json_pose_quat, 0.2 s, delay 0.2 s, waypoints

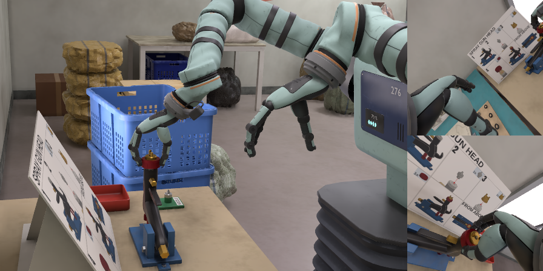R 548 -158 978, 0 -1 -100, 94 -33 0, 33, tips 14 17 104, 21 62 106, 5 63 106. L 419 202 1111, 0 0 -100, -100 0 0, 81, tips 13 10 103, 18 -89 104, 3 -90 105. Base. Camera 762 948 1350, -27 -92 -27, -96 27 4
{"right": {"position": [0.548, -0.158, 0.978], "rotation": [0.002, 0.816, 0.579, -0.004], "gripper": 0.033, "thumb": [0.014, 0.017, 0.104], "index": [0.021, 0.062, 0.106], "middle": [0.005, 0.063, 0.106]}, "left": {"position": [0.419, 0.202, 1.111], "rotation": [0.002, 0.707, -0.707, 0.001], "gripper": 0.081, "thumb": [0.013, 0.010, 0.103], "index": [0.018, -0.089, 0.104], "middle": [0.003, -0.090, 0.105]}, "base": [0.000, 0.000, 0.000]}

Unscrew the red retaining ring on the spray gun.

{"right": {"position": [0.548, -0.158, 0.979], "rotation": [-0.001, 0.683, 0.731, -0.002], "gripper": 0.034, "thumb": [0.014, 0.016, 0.104], "index": [0.021, 0.063, 0.106], "middle": [0.005, 0.064, 0.106]}, "left": {"position": [0.419, 0.201, 1.111], "rotation": [0.001, 0.707, -0.707, 0.000]}}
